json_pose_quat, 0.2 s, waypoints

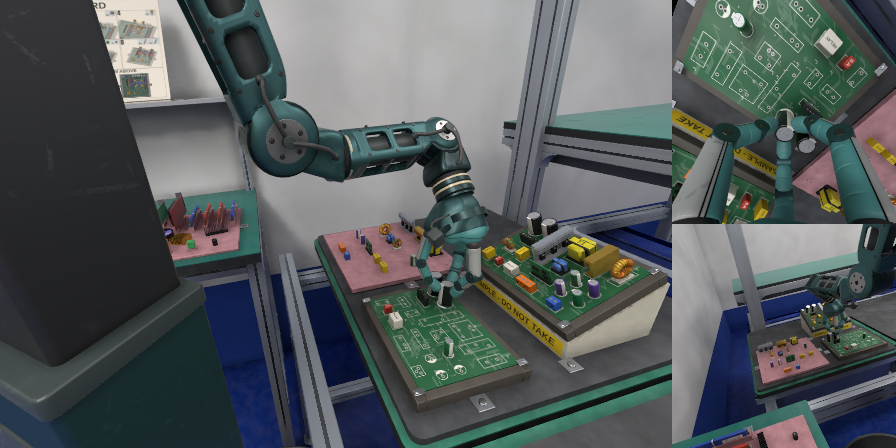R 282 -274 8, -6 2 -100, 68 74 -2, 19, tips 0 -17 152, 16 9 152, -15 9 152. Base. Camera -208 -304 334, 83 40 -40, 41 -91 -6
{"arm": {"position": [0.282, -0.274, 0.008], "rotation": [0.030, -0.364, -0.931, 0.000], "gripper": 0.019, "thumb": [0.000, -0.017, 0.152], "index": [0.016, 0.009, 0.152], "middle": [-0.015, 0.009, 0.152]}, "base": [0.000, 0.000, 0.000]}

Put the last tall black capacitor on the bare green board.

{"arm": {"position": [0.283, -0.274, 0.011], "gripper": 0.004, "thumb": [0.000, -0.009, 0.148], "index": [0.005, 0.003, 0.146], "middle": [-0.005, 0.005, 0.148]}, "base": [0.000, 0.000, 0.001]}
